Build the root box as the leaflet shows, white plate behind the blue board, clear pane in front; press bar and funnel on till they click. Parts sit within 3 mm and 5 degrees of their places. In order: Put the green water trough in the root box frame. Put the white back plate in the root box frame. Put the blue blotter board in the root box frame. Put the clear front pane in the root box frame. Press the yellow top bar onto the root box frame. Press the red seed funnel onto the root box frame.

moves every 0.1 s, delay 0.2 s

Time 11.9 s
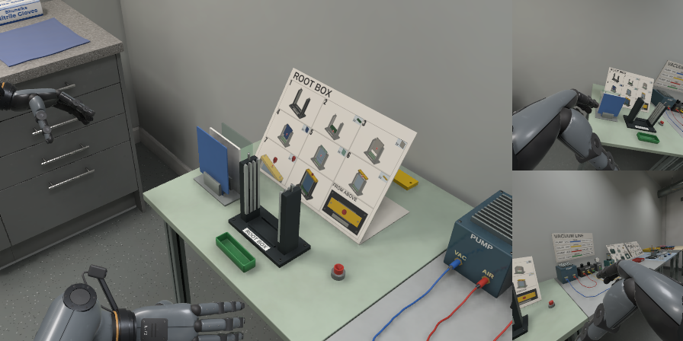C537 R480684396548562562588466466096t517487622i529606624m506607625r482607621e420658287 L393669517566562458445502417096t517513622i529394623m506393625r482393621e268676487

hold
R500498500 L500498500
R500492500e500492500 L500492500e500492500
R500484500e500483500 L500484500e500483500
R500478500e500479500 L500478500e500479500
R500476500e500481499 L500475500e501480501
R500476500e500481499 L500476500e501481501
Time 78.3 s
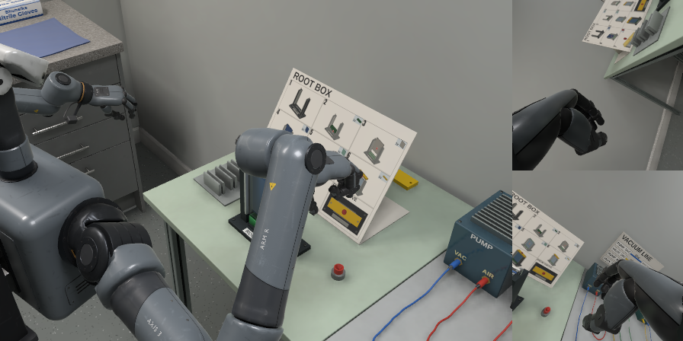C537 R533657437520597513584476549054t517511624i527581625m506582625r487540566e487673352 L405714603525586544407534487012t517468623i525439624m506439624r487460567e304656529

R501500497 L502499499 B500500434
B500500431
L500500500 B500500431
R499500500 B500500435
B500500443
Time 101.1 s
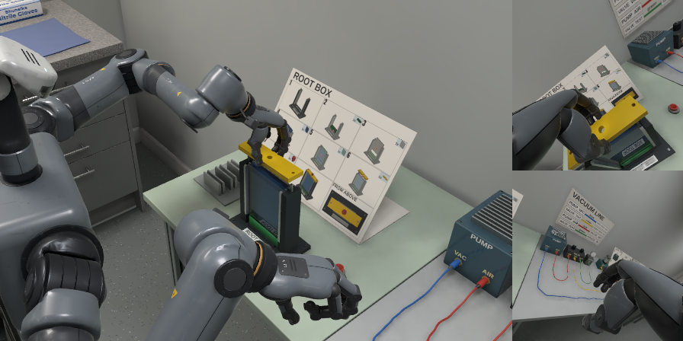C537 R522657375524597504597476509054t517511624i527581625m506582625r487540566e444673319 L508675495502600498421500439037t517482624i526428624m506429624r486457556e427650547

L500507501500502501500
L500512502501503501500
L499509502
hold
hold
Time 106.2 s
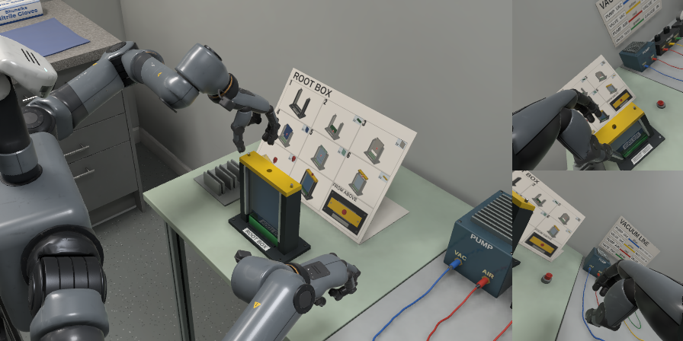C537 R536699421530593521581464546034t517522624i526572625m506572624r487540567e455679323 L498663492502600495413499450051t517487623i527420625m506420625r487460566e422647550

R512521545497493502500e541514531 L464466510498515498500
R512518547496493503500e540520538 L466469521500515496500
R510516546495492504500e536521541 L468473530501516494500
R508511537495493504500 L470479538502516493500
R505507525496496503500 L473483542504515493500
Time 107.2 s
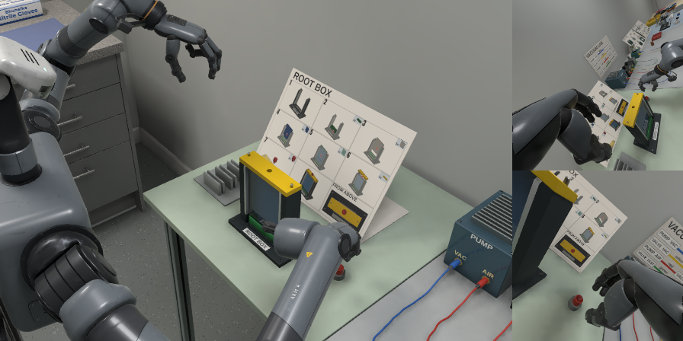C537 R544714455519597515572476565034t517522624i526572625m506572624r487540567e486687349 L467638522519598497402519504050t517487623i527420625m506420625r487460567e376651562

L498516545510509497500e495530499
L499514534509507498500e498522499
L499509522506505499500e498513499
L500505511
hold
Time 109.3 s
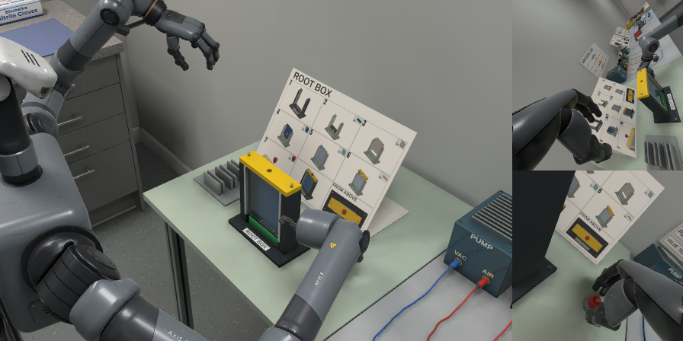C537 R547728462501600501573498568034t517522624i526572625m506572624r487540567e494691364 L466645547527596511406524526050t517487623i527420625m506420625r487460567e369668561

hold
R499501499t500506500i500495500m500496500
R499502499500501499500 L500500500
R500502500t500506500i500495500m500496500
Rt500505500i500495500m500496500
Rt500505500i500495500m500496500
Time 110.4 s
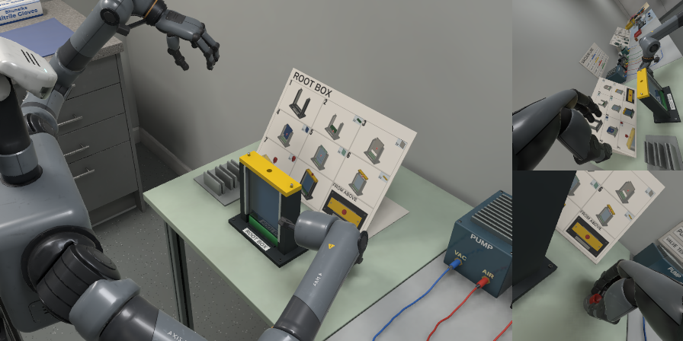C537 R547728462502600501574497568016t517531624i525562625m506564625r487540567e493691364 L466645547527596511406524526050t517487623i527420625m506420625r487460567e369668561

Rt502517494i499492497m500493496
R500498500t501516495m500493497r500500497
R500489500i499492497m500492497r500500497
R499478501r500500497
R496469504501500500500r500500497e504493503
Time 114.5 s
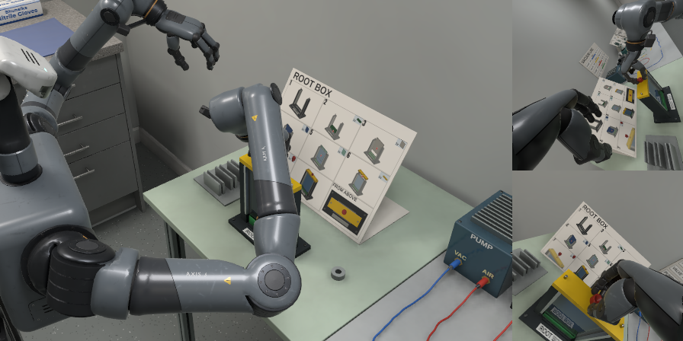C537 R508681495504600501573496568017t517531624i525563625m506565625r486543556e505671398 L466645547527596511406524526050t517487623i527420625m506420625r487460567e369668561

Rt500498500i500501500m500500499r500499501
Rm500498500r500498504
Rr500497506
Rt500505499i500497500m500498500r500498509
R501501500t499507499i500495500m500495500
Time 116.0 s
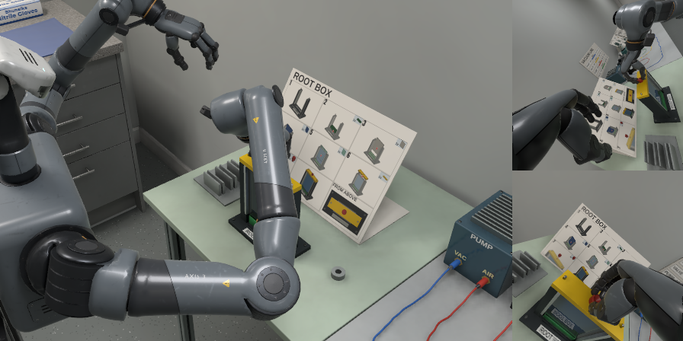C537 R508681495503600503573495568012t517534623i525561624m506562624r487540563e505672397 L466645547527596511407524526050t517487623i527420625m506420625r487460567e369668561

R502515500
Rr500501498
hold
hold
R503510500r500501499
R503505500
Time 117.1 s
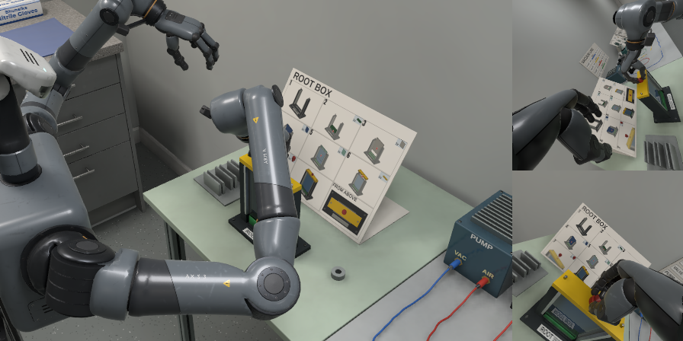C537 R508681495503600503573496568011t516534623i525561624m506562624r487542557e505672397 L466645547527596511406524526050t517487623i527420625m506420625r487460567e369668561

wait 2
R501499500t502519493i499490497m500491496
R501500500t500499500i500499500m500499500
R500500500i500501500m500501500
R500500500t500499500i500501500m500502500
Rt500499500i500502500m500502500
R500498500t500499500i500502500m500503500
R500490500t500493500i501507500m500507500r500499503
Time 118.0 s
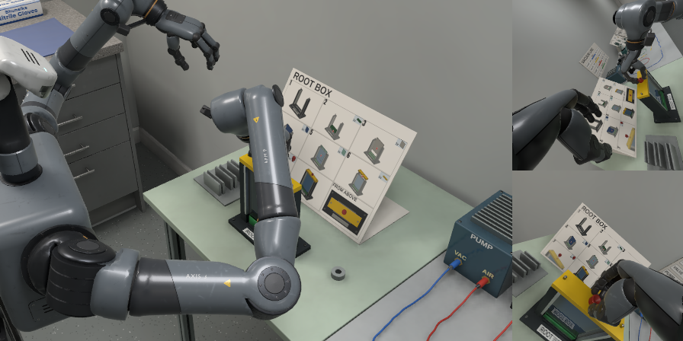C537 R508681495503600503573496568017t516531623i525563625m506564624r487542557e505672397 L466645547527596511406524526050t517487623i527420625m506420625r487460567e369668561

R500481499t500492500m500505500r500499505
R501475493501500498500t500495500i500503500m500502500r500498506
R503472485503500496500t500499500m500499500r500499506e502492489
R505474472506501494500e501498475
R508479462508502493500e499502462
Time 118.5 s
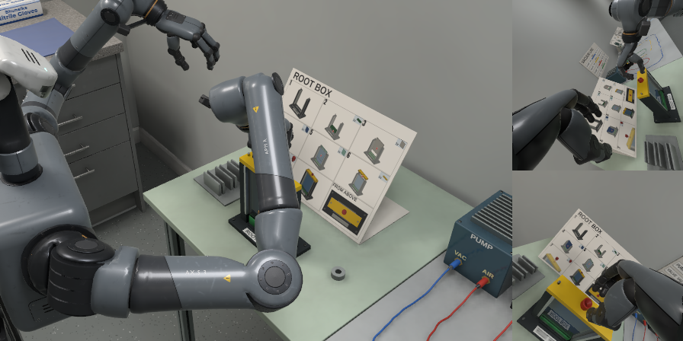C537 R508672493505600504573493568030t516524623i526570625m506570624r487540563e506668398 L466645547527596511406524526050t517487623i527420625m506420625r487460567e369668561

R509481458509502492500r500500501e496503455
R509482459509501491500e493505453
R507486468507501493500
R504491479504501495500
R502496491
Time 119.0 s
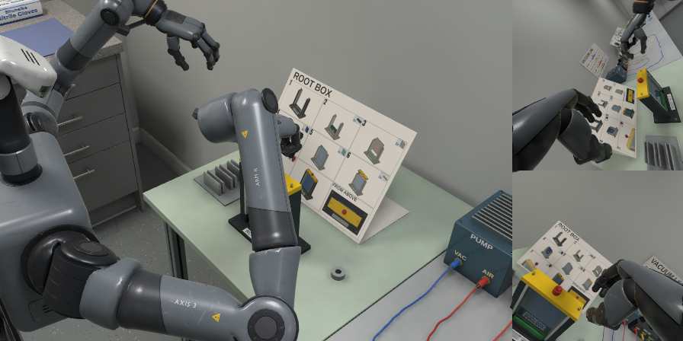C537 R512661475519596518573474564029t516524623i526569625m506569624r487540566e504669377 L466645547527596511407524526050t517487623i527420625m506420625r487460567e369668561

R501499498
hold
hold
hold
hold
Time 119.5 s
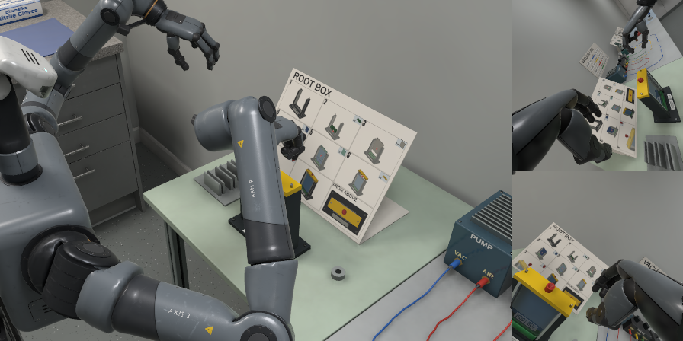C537 R514659470523595522572468562029t516524623i526569625m506569624r487540566e502669370 L466645547527596511406524526050t517487623i527420625m506420625r487460567e369668561

hold
hold
hold
hold
hold
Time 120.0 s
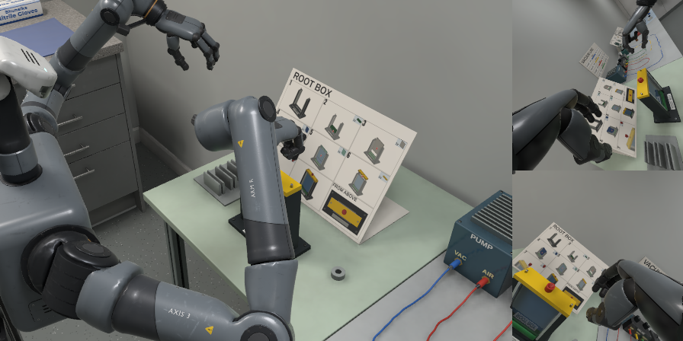C537 R514659470523595521572468562029t516524623i526569625m506569624r487540566e502669371 L466645547527596511406524526050t517487623i527420625m506420625r487460567e369668561

hold
hold
hold
hold
hold
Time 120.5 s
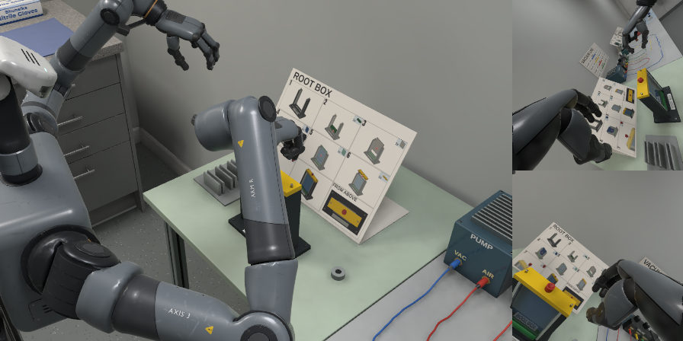C537 R514659470523595521572468562029t516524623i526569625m506569624r487540566e502669371 L466645547527596511406524526050t517487623i527420625m506420625r487460567e369668561

done
